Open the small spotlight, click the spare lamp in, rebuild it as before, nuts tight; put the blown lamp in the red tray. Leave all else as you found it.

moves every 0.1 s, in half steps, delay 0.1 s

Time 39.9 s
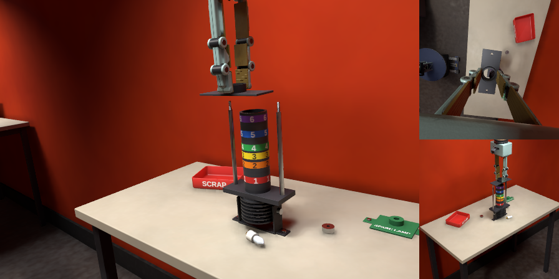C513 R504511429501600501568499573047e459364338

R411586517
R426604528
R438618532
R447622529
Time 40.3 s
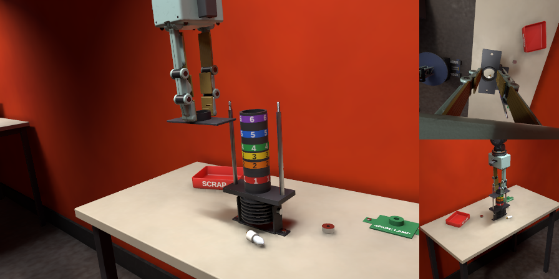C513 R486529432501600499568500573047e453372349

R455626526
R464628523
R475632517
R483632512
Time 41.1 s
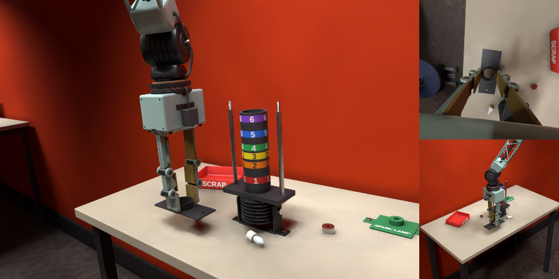C513 R475579439500600499568501573047e454401372

R501534499
R500522500503500500515
R500512500
R500504500500500500500
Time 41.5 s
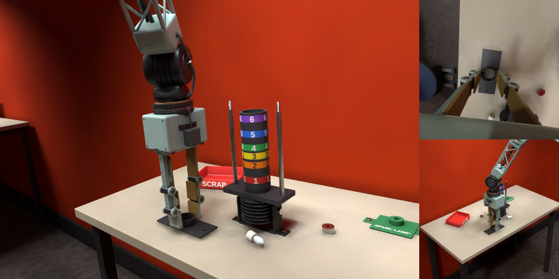C513 R475586439500600500568500573052e455405374

R500500500
hold
hold
R500484500
R500464500
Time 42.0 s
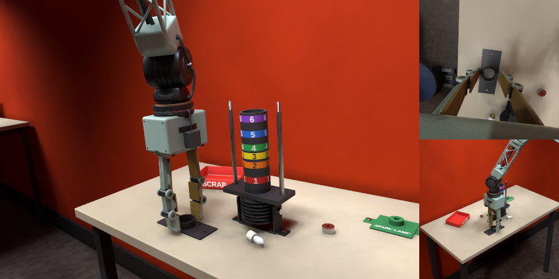C513 R475586439500600500568500573062e455404374

R501430501
R507406504500500500510
R523382511
R539372518
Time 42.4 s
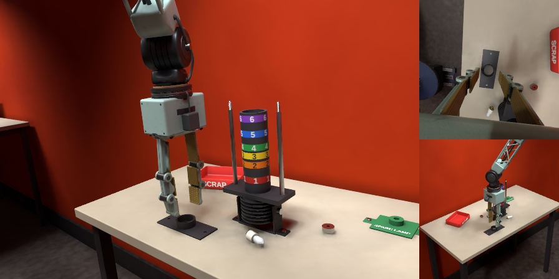C513 R476571439500600501568499573062e454392367

R553372526
R561374529
R571378527
R577382516
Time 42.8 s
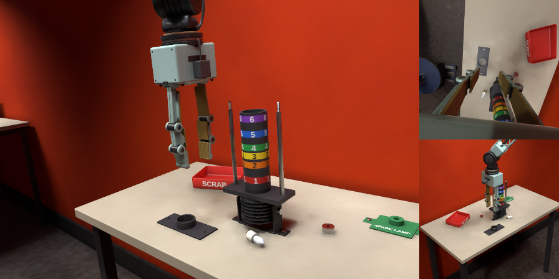C513 R487544444500600501568499573064e457383358

R585390496
R593402476
R588422460
R576446453
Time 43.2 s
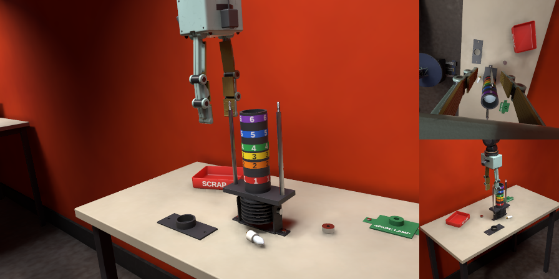C513 R504522442500600501568500573072e464375348

R556468459
R542484468
R529504475
R522528480
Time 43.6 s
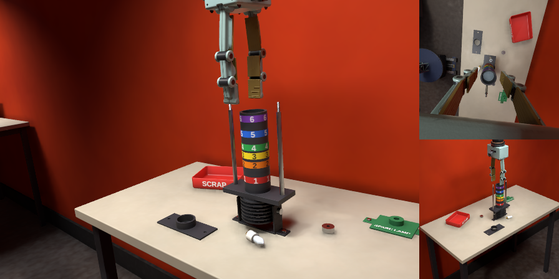C513 R515516434499600501568500573072e469372343

R514570488
R506604497
R500628500
R500630500
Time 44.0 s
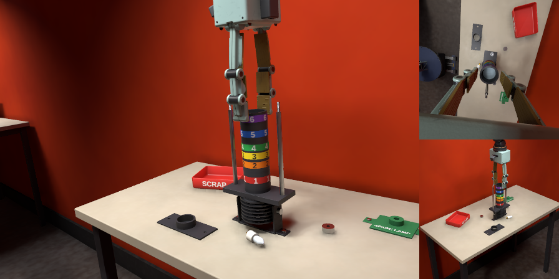C513 R518532432499600500568501573072e473381349

R500614500
R499592501
R497562500
R500538500501500499460
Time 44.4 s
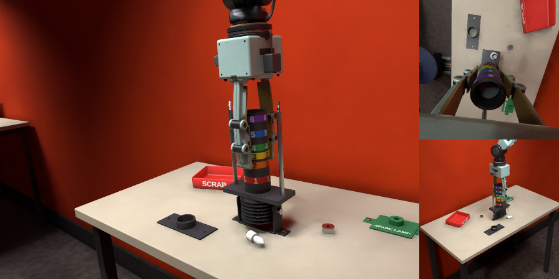C513 R518554432499600499568501573072e477391356

R499518499501500499460
R500506500501500499460
R500500500500500500460
R500498500500500500490
